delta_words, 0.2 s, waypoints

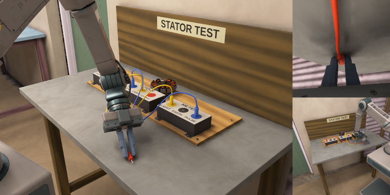R -58 475 652, 22 70 -68, 95 1 31, 11. Base. Camera 491, -1 43 91, 100 2 0

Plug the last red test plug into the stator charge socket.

R up 8 away 3 tipaway 2 cw 1 close 11 B500500500
